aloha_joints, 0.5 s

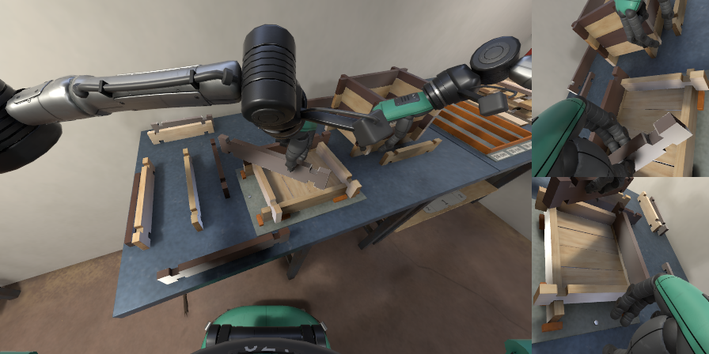R joints 111 71 -101 96 123 -66 -53, 503 -272 123, 0 1 -100, 31 95 1, 28, tips 15 25 124, 23 68 125, 6 68 126, -10 40 66, -21 39 60. L joints 101 26 -81 122 62 -85 66, 410 -58 158, 3 4 -100, -88 48 0, 9, tips 15 -34 124, 23 -58 125, 6 -58 125, -10 -42 57, -21 -38 53. Torso joints 225. Base. Head 0 41. Camera 146 0 422, 65 0 -76, 0 -100 0
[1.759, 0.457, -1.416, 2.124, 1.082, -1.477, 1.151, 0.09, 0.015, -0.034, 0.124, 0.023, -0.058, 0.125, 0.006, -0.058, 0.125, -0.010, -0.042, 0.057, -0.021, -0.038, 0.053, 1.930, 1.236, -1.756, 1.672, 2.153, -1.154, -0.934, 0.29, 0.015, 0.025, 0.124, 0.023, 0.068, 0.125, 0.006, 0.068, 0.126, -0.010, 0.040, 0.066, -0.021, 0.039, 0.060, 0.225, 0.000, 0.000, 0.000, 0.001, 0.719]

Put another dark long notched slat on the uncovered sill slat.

[1.896, -0.193, -1.600, 1.499, 1.151, -1.820, 1.875, 0.00, 0.018, -0.055, 0.116, 0.022, -0.046, 0.120, 0.005, -0.048, 0.121, -0.011, -0.042, 0.056, -0.020, -0.038, 0.054, 1.882, 1.227, -1.742, 1.403, 2.276, -1.495, -1.456, 0.29, 0.015, 0.025, 0.124, 0.024, 0.068, 0.125, 0.006, 0.068, 0.126, -0.010, 0.040, 0.066, -0.021, 0.039, 0.059, 0.226, 0.000, 0.000, 0.000, 0.000, 0.718]
